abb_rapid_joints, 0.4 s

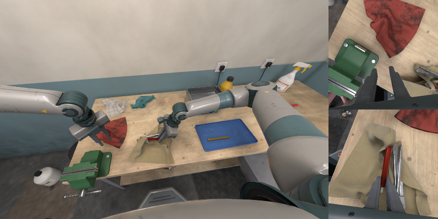R joints 76 35 -106 120 70 -52 -6, 454 -29 942, -4 41 -91, 100 8 0, 14. L joints 110 51 -124 137 -95 68 -56, 425 250 1061, 0 0 -100, 65 -76 0, 32. Torso joints 854. Base. Head -8 48. Camera 134 -10 1577, 66 -9 -75, -14 -99 0
T_ROB_R: MoveAbsJ [76.2,35.1,-105.5,120.3,70.4,-51.7,-6.2], vmax, fine, tool0;
T_ROB_R: g_MoveTo 13.6;
T_ROB_L: MoveAbsJ [109.5,50.7,-124.3,136.6,-95.3,68.4,-56.5], vmax, fine, tool0;
T_ROB_L: g_MoveTo 31.8;
Set_torso [853.5];
Set_base [0.0,0.0,0.0];
Set_head [-8.0,48.1];

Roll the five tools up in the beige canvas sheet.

T_ROB_R: MoveAbsJ [73.2,38.6,-103.6,119.9,72.3,-43.8,-11.0], vmax, fine, tool0;
T_ROB_R: g_MoveTo 7.7;
Set_base [-0.1,0.0,0.0];
